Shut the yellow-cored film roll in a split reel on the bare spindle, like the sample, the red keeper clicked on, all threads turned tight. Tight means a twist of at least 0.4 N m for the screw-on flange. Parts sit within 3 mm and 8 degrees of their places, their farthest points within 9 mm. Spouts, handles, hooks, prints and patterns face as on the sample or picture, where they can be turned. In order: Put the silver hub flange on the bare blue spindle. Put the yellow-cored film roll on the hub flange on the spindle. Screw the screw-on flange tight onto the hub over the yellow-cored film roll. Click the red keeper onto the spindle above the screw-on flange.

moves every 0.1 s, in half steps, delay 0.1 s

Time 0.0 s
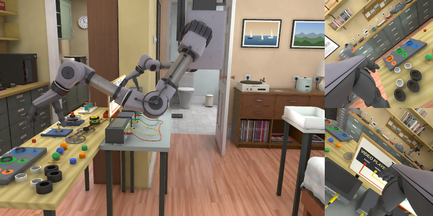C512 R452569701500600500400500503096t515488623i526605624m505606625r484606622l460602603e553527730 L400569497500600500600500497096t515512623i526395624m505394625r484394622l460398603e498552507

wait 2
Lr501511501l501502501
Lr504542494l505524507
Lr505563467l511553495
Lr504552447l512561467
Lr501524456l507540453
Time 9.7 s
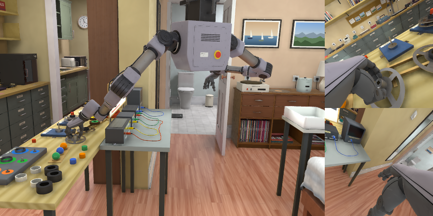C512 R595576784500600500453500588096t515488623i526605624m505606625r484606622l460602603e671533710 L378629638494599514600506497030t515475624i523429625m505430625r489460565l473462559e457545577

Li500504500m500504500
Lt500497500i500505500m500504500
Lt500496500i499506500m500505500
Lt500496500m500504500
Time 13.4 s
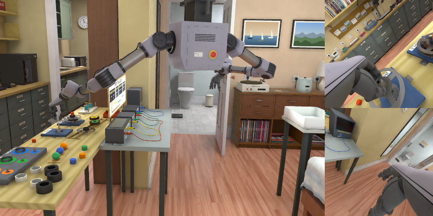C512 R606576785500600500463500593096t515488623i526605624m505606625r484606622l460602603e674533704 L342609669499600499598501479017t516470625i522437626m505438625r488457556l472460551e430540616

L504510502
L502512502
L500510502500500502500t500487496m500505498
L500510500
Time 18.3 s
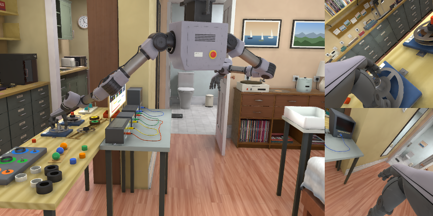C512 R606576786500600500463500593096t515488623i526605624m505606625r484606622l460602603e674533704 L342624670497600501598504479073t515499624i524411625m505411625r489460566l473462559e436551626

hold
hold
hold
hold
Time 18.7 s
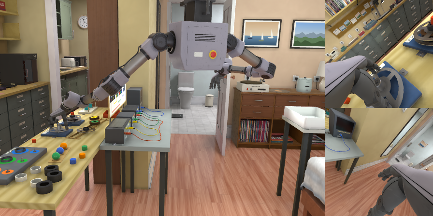C512 R606576786500600500463500593096t515488623i526605624m505606625r484606622l460602603e674533704 L342624670497600501598504479092t514507625i525400625m505400625r489460566l473462559e436551626

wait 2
L500498500
hold
L500492498
L500480498500502500500
L495466492500508498500
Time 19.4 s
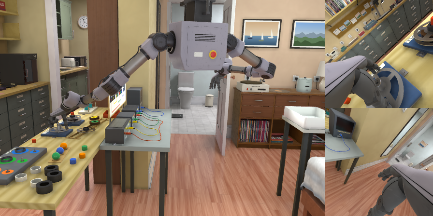C512 R606576786500600500463500593096t515488623i526605624m505606625r484606622l460602603e674533704 L342624670497600501598504479092t514507625i525400625m505400625r489460566l473462559e436550625

L487456487500518498500
L481452485500528496500
L479456487500534494500
L481460491499534492500
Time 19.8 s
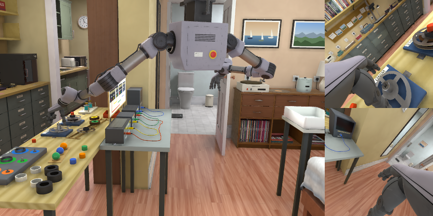C512 R606576785500600500463500593096t515488623i526605624m505606625r484606622l460602603e674533704 L340616667498600501595502467092t514507625i525400625m505400625r489460566l473462559e431543619

L490462495501532492500
L496468496501528492500
L501480492500520494500
L503492492500512496500
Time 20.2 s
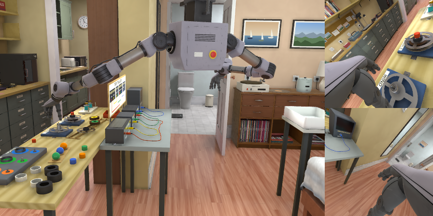C512 R606576785500600500463500593096t515488623i526605624m505606625r484606622l460602603e674533704 L338608666504600501584497446092t514507625i525400625m505400625r489460566l473462559e426533617

hold
hold
hold
B502499498
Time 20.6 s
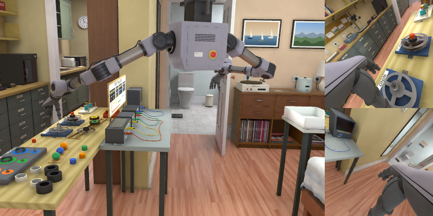C512 R606576786500600500463500593096t515488623i526605624m505606625r484606622l460602603e674533704 L338607665505600501581496442092t514507625i525400625m505400625r489460566l473462559e424531616

B511497491
B523494480
B535488469
B545483461
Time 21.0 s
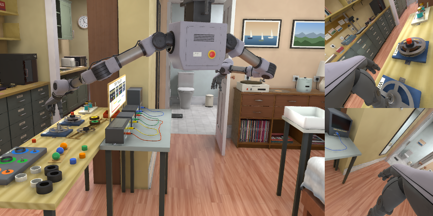C512 R611576789500600500467500594096t515488623i526605624m505606625r484606622l460602603e674533705 L338607679505600501579496439092t514507625i525400625m505400625r489460566l473462559e423531624

B553480454
B559480450
B563480446
B562482447
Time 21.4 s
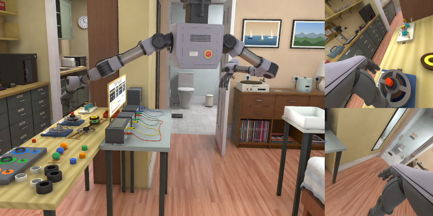C512 R629576805500600500480500598096t515488623i526605624m505606625r484606622l460602603e680533712 L344607733505600500570496429092t514507625i525400625m505400625r489460566l473462559e420531664

B558484450
B550486457
B542488464
B530492474
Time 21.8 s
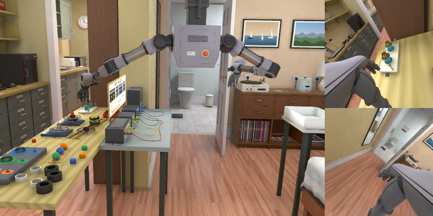C512 R647576818500600500494500600096t515488623i526605624m505606625r484606622l460602603e686533718 L355607786505600499559496420092t514507625i525400625m505400625r489460566l473462559e422531709

B518495484
hold
hold
hold
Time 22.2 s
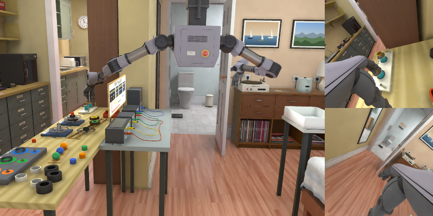C512 R653576820500600500498500600096t515488623i526605624m505606625r484606622l460602603e688533721 L360607801505600499556496417092t514507625i525400625m505400625r489460566l473462559e424531725

hold
hold
hold
hold
hold
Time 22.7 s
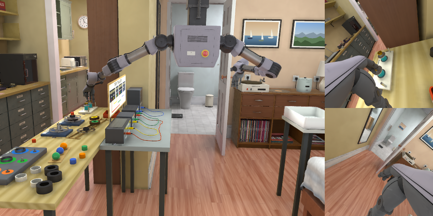C512 R653576820500600500498500600096t515488623i526605624m505606625r484606622l460602603e688533720 L360607800505600499556496417092t514507625i525400625m505400625r489460566l473462559e424531724

L504504498500504500500
L508508493500510500500
L511512485502520500500
L512516477502526500500
L516520467502530500500
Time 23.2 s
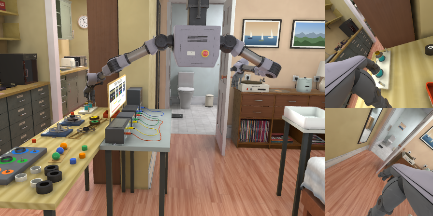C512 R653576820500600500498500600096t515488623i526605624m505606625r484606622l460602603e688533720 L361608799505600499549496413092t514507625i525400625m505400625r489460566l473462559e423530723

L519524457502532498500
L522526440502534498500
L521526428502532500500
L522530418502528500500
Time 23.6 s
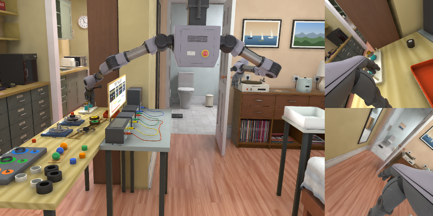C512 R653576820500600500498500600096t515488623i526605624m505606625r484606622l460602603e688533720 L365613790505600499528498404092t514507625i525400625m505400625r489460566l473462559e421525720

L526532414500520498500
L528530418500512498500
L527528428
L522522448
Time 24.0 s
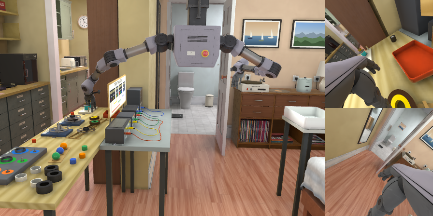C512 R653576820500600500498500600096t515488623i526605624m505606625r484606622l460602603e688533720 L370620772505600499514498401092t514507625i525400625m505400625r489460566l473462559e419518714

L518516467
L509508483
hold
hold
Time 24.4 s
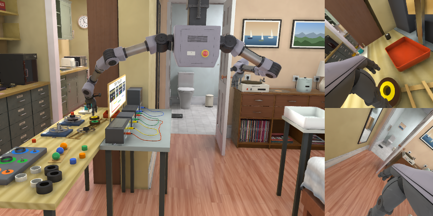C512 R653576820500600500498500600096t515488623i526605624m505606625r484606622l460602603e688533720 L374623764505600499513499401092t514507625i525400625m505400625r489460566l473462559e419516711

L500500500
L500502500
R500508500e500508500 L500508500e500506500
R500518500e500518500 L500518500e498516500
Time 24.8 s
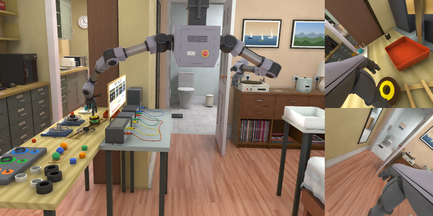C512 R653576820500600500498500600096t515488623i526605624m505606625r484606622l460602603e688533720 L374624764505600499513498401092t514507625i525400625m505400625r489460566l473462559e419517711

R500524500e500522500 L500522500e498520500
R500514500e500514500 L500514500e500512500
hold
hold
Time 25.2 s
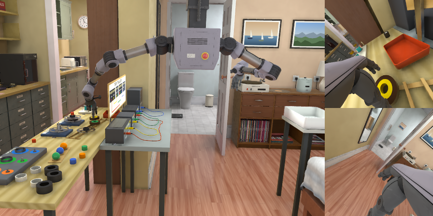C512 R653579820500600500498500600096t515488623i526605624m505606625r484606622l460602603e688536720 L374627764505600499513498401092t514507625i525400625m505400625r489460566l473462559e419520711

hold
L502502498500504502500t501501500i500501500
L502502496498510502500t501499500
L504502494498514502500t500495501i500502501m500502500r500500499
L504502494500516502500t500500499i500501500m500501500r500501500
